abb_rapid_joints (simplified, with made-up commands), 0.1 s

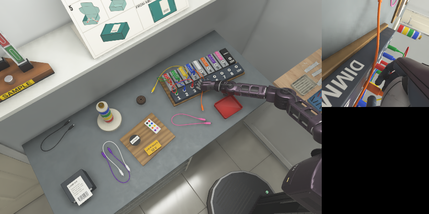R joints 56 36 -74 54 -31 -3 23, 719 -254 65, 84 -40 -37, 41 91 -5, 12, tips 14 22 90, 14 57 92, 5 37 60, -8 35 52, -19 33 48. Torso joints 790. Base. Camera 416 439 1261, 28 -32 -91, -77 -64 -2
MoveAbsJ [56.2,35.7,-74.4,53.6,-30.6,-3.4,23.3], v10, fine, tool0;
g_MoveTo 12.1;
Set_thumb [14.4,22.2,90.0];
Set_index [14.2,57.1,91.9];
Set_middle [5.2,36.6,60.4];
Set_ring [-8.3,34.6,51.7];
Set_little [-18.5,33.1,47.7];
Set_torso [789.9];
Set_base [0.0,0.0,0.0];

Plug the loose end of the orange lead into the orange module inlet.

MoveAbsJ [57.6,36.4,-76.7,54.6,-29.2,-4.1,23.8], v100, fine, tool0;
Set_thumb [14.5,22.1,90.8];
Set_index [14.3,56.7,92.2];
Set_middle [5.2,36.6,62.4];
Set_ring [-8.3,34.4,52.8];
Set_little [-18.3,33.4,49.0];
Set_base [0.0,0.1,0.0];
